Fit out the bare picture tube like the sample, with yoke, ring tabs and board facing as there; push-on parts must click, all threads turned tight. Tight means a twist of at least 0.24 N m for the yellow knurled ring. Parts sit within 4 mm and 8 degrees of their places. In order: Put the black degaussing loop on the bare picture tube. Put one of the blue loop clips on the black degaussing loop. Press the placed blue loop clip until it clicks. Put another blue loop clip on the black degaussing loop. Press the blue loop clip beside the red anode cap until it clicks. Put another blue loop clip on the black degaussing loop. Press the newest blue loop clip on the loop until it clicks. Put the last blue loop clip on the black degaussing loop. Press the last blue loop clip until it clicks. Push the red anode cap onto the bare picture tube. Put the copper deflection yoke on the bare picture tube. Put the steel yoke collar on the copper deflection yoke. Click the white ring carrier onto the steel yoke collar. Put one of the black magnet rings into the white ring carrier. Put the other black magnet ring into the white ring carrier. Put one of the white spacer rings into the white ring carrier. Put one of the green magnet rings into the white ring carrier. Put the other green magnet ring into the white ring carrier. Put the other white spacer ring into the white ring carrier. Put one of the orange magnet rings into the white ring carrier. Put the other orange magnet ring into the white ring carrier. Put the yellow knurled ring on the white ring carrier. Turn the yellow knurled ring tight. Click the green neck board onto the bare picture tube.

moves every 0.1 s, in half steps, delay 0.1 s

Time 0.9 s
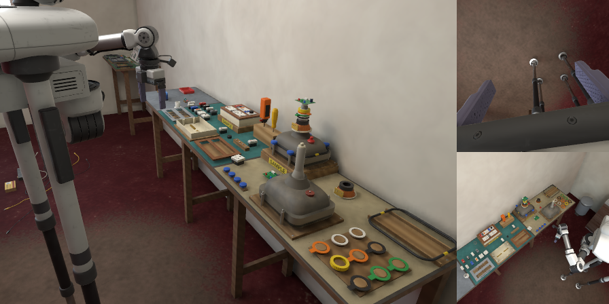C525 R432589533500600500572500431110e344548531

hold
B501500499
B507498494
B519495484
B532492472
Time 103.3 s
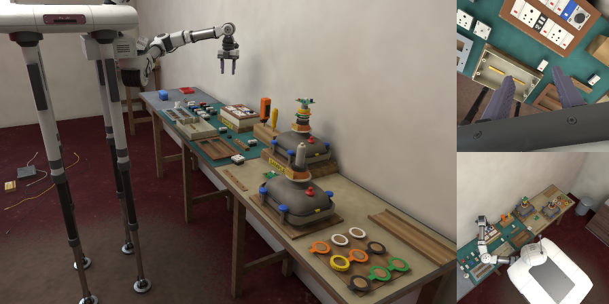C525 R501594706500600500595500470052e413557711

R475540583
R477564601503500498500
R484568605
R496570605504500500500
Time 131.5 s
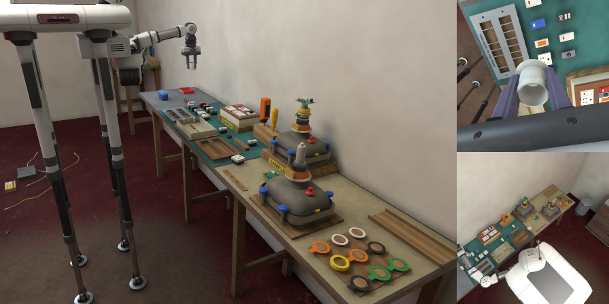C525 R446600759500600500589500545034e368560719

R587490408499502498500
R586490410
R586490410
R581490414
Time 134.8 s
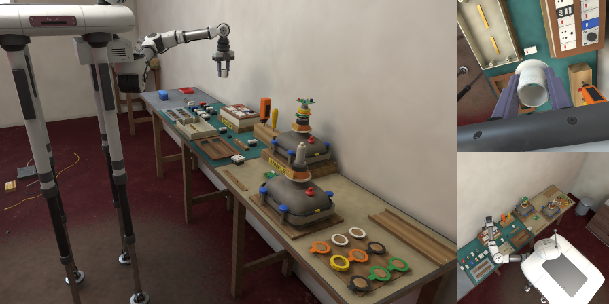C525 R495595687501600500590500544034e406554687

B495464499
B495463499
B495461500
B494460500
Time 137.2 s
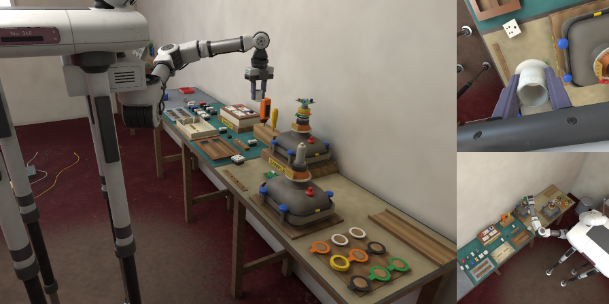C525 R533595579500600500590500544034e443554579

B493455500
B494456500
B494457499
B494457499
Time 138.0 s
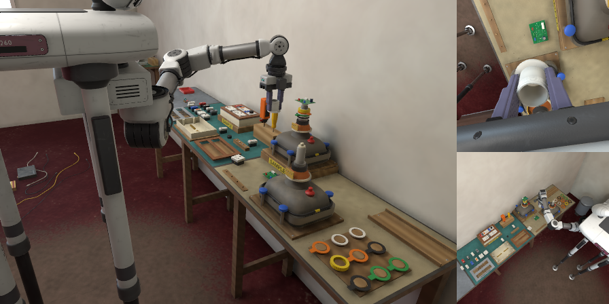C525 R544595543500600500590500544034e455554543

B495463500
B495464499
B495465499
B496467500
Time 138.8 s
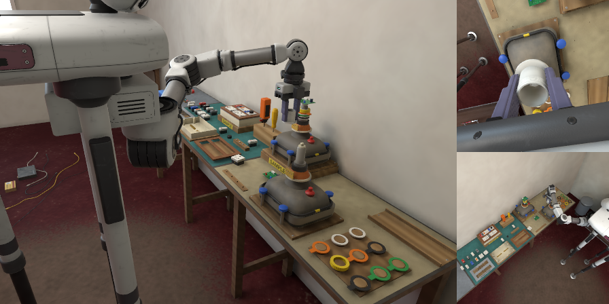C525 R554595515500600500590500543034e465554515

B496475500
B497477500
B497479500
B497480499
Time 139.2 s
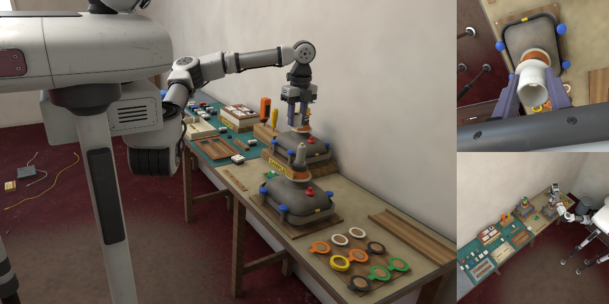C525 R557595505501600500590500543034e468554504

B497482499
B498484500
B498486500
B498488500
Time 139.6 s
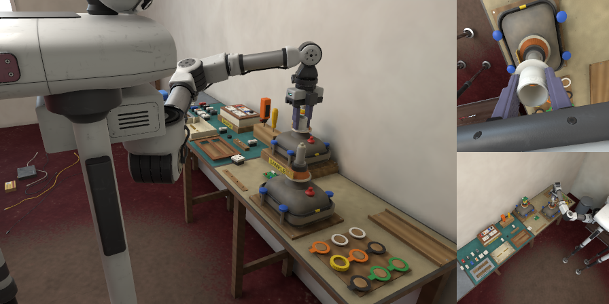C525 R560595497500600500590500543034e471554497

B499490500
B499492500
B499494500
B499496500
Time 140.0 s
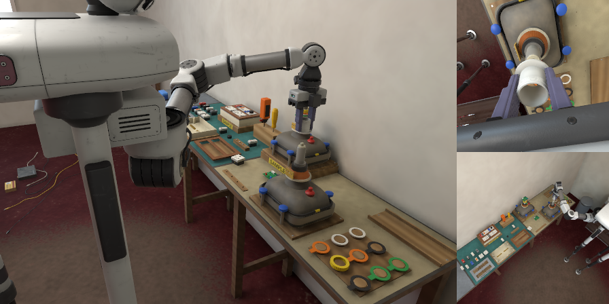C525 R561595493500600500590500543034e472554492

hold
hold
hold
R507512489
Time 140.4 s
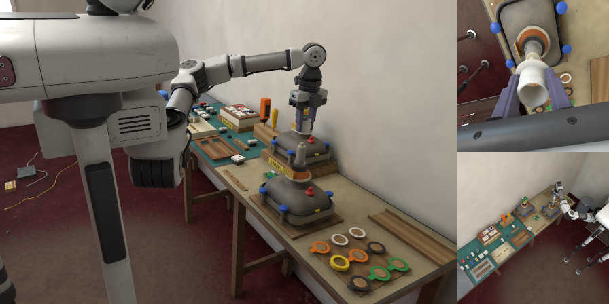C525 R561595493500600500590500543034e473554491

R514526477
R513532476
R508530483500498500500
R504518491
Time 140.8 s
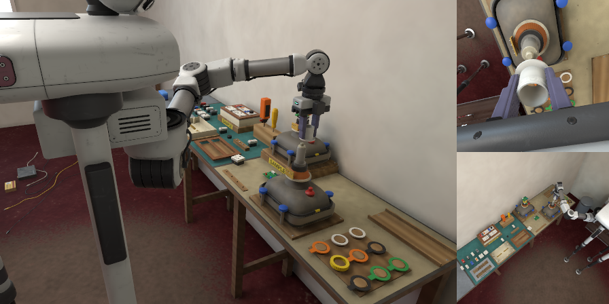C525 R564600489500600500590500543034e474556491

R502506496
hold
hold
R494500513
R488500526497500499500
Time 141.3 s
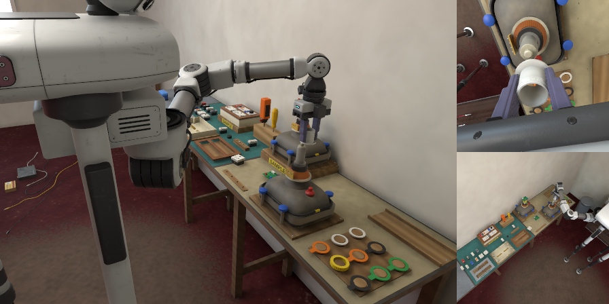C525 R564602488501600500590500544034e475557492

R486500532
R488498526
R493498516
hold
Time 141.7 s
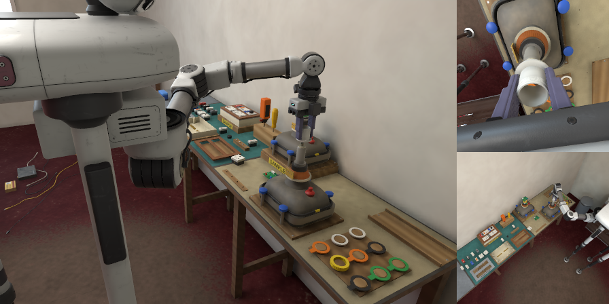C525 R562602494501600499590500544034e472558492

hold
hold
R501516497
R501530497
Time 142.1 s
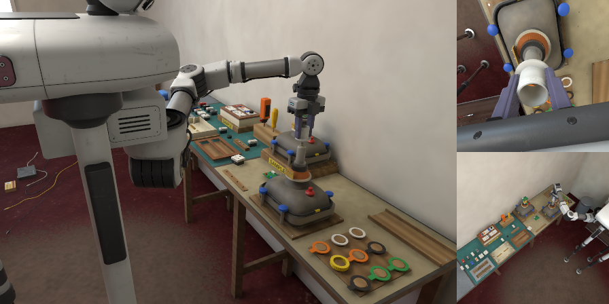C525 R561602494501600499590500544034e472558492

R500536500
R500532500500498500500
R500524500500486500500
R500514500500470500500
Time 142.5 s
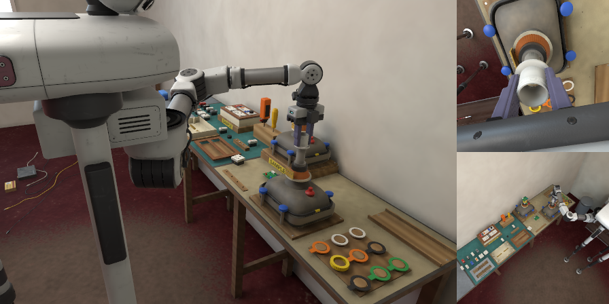C525 R561609494501600499589500545034e472561493

R500510500500464500500
R500510500500466500500
R500516500500478500500
R500524500
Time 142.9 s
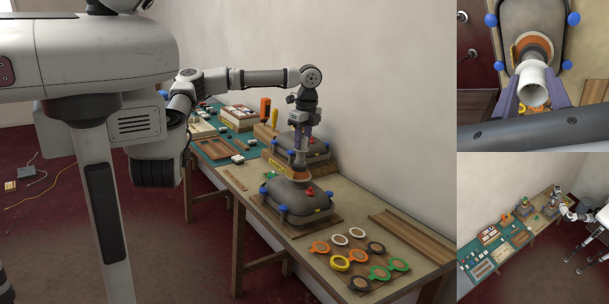C525 R561612494501600499575500566034e471561493

R500528500
R500526500
R502524499
R501520502
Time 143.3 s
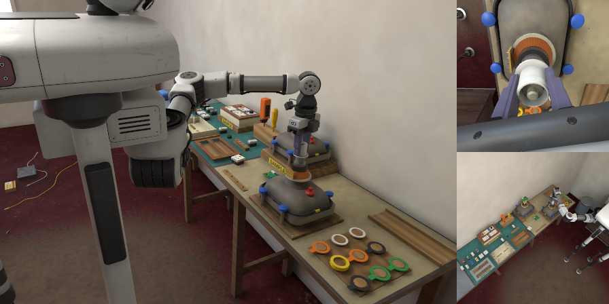C525 R561617494501600499575500567034e471563494

R501516502
hold
hold
hold
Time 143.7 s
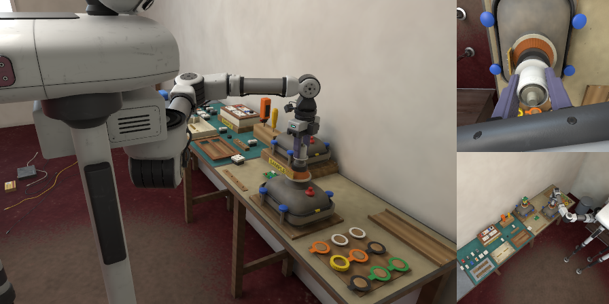C525 R561619494501600499575500567034e471564494

R501520502
R501534502
R501542502
R500552500
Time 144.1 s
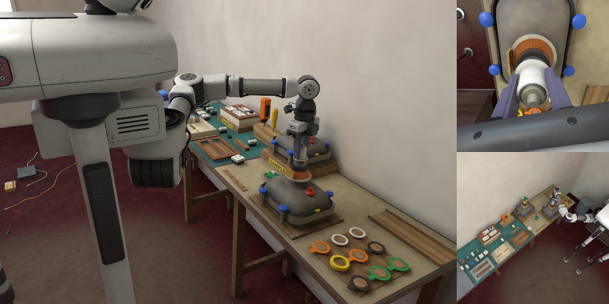C525 R561620494502600500575499567034e471565494

R500546500
R500534500
R501532502
hold
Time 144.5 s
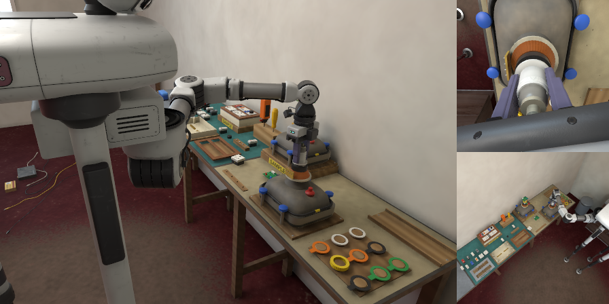C525 R561623494501600500575499567034e471567495

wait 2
R501522502
R500512500
R500502500
R500494500
hold
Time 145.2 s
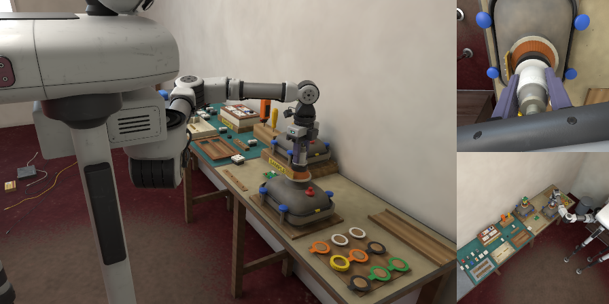C525 R561623494501600500575499567034e470566495

hold
hold
R501496502500500500510
R501500502
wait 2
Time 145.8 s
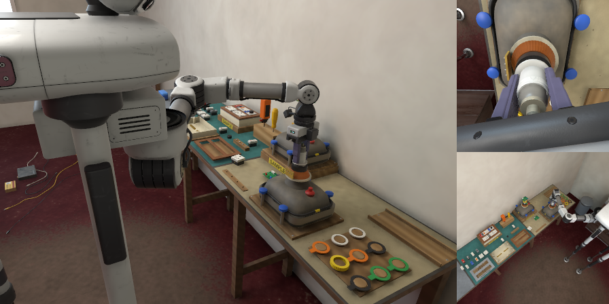C525 R561623494501600499575500567034e470566495

hold
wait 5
R499502498
hold
hold
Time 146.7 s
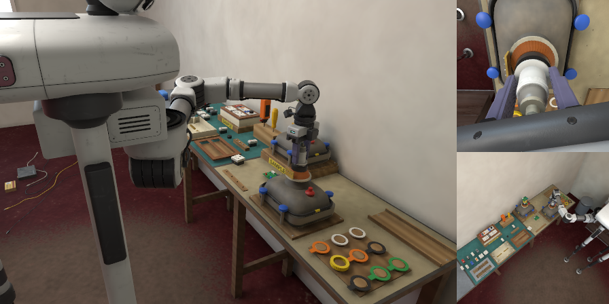C525 R561623494501600500575499567044e471566495

R499480498
R504460495500498500519
R524468474500492500500
R547492450500486500500
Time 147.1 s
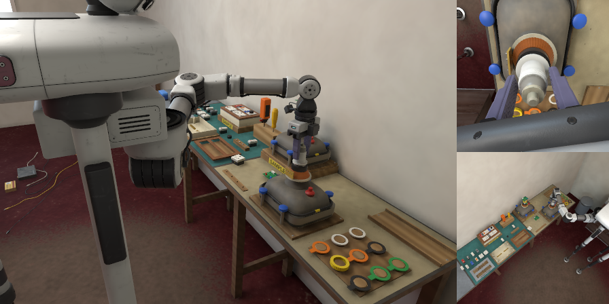C525 R562618493501600499574499568044e471564494

R564526436498482501500
R570550430500480500500
R570562427500480500500
R572562426500480500500
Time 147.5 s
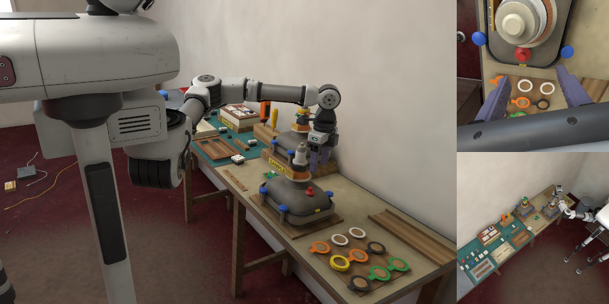C525 R576625479501600500564500577063e484565492

R571564424500480500500
R571562424500480500500
R572562426500478500500
R572562426500478500500
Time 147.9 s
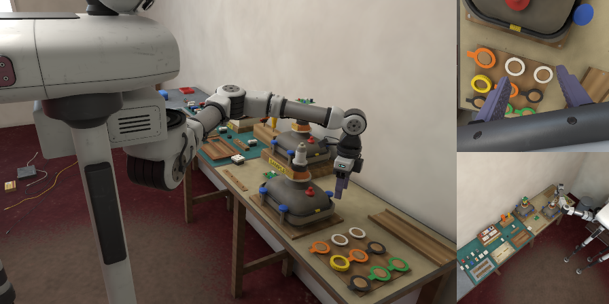C525 R591638463500600499552500586063e501571486

R572562426500480500500
R570560427502480499500
R565558430502482499500
R559552439500484500500
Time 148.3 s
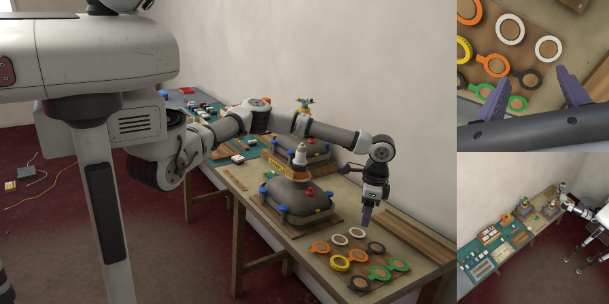C525 R606651448500600500538500593063e519578475

R539546460500488500500
R520538479
R508522493
hold
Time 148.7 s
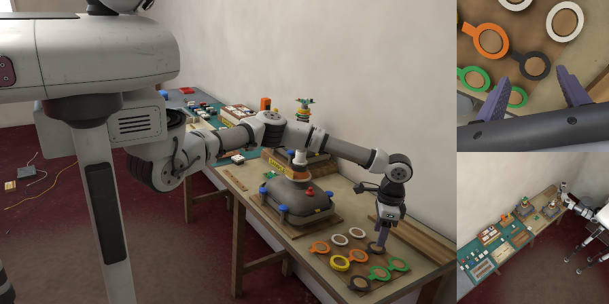C525 R614661440500600500531500595063e529584466

hold
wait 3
R500498500
hold
hold
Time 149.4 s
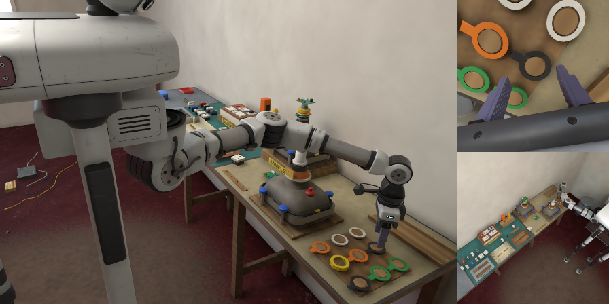C525 R614661440500600500532500595063e529585466

hold
R502520503
R503540505
R503548505
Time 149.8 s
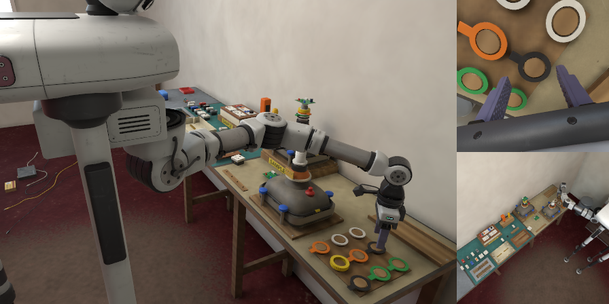C525 R614663441500600500532500595063e529586466

R502540503
R501522502
R500506500
hold
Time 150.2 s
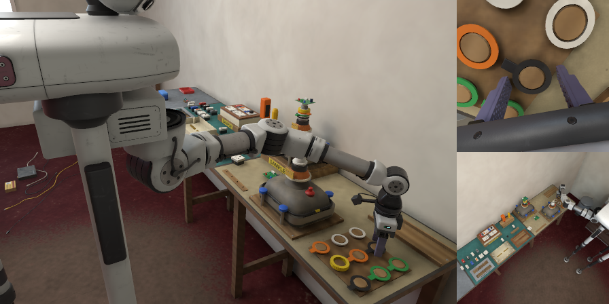C525 R614670441500600500532500595063e530590464

R500500500500500500476
hold
hold
hold
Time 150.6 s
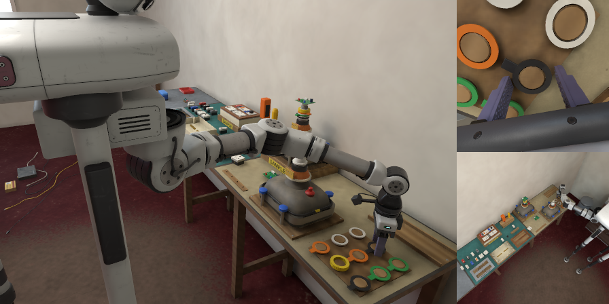C525 R614670441500600500532500595051e530590464

hold
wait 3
R498476501
R497448502
R490416506500504500500
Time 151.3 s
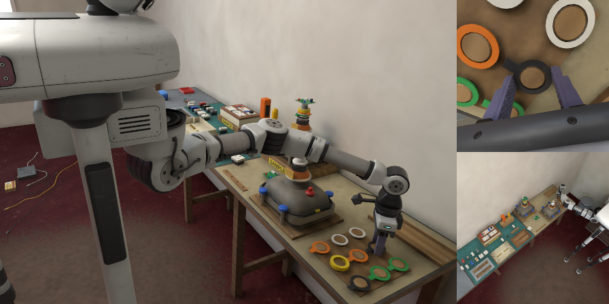C525 R614669441500600500532500595049e530589465

R477398512500512500500
R457390521500520500500
R437396531500530500500e439446553
R420410542500538500500e424456560
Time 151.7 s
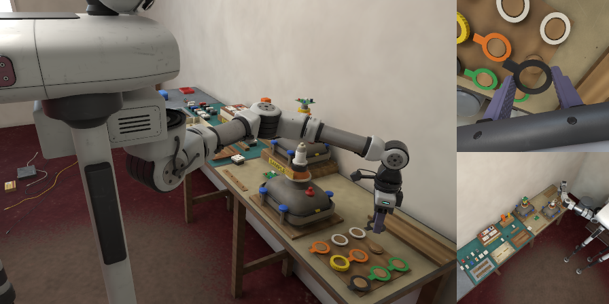C525 R609648444501600500539499592049e524578471

R410422548499542503500
R408428556499544503500
R411430561498546501500
R418428569500548500500
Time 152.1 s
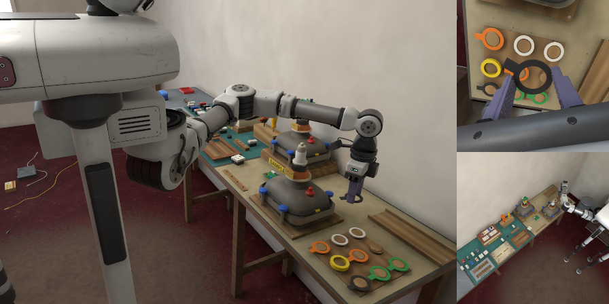C525 R591631453501600500564499577049e506568483

R425428576501548502500
R431430584501548502500
R440430590498548501500
R448430595498546501500
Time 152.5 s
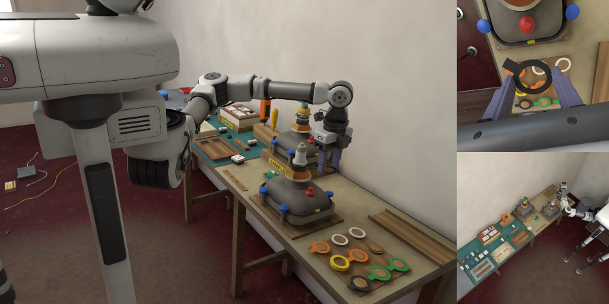C525 R575615469501600501587499550049e487562490

R453434596500544500500
R459462586502540499500
R465494573500534500500
R479524543501520502500
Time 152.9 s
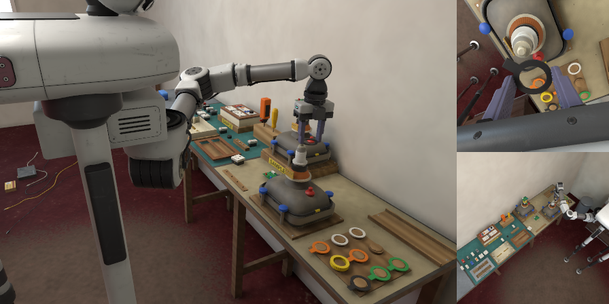C525 R564603488501600500598499520049e475560492

R493540516501508502500
R502530499
hold
R500500500
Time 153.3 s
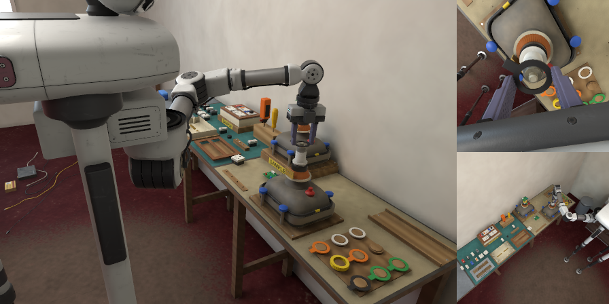C525 R561608494500600500599500510049e472563494

hold
R500502500
R500512500
R498524501
R498526501
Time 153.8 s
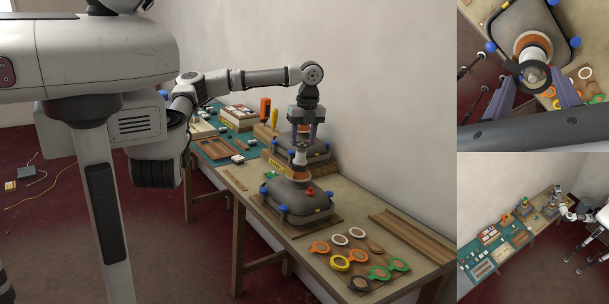C525 R561609494500600500599500510049e472564494

R500524500498502501500
R500518500498514501500
R500512500500530500500
R500506500502536499500
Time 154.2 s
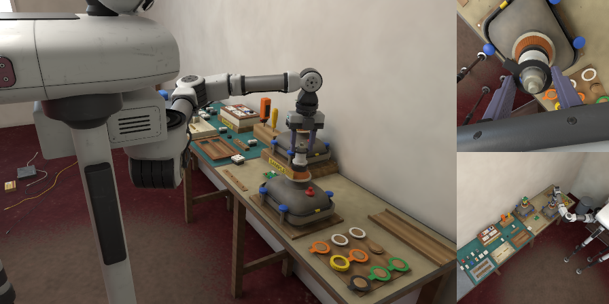C525 R561614494499600499600501506049e472566494

R500504500500538500500
R500502500500538500500
R500506500500534500500
R500518500500522500500
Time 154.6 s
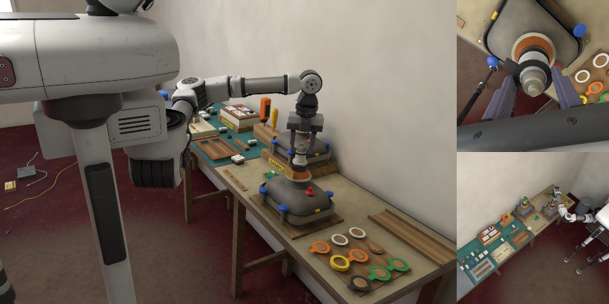C525 R561615494499600500598501479049e472568495

R500532500
R500538500
R501536502500500500510
R500522500499500498509
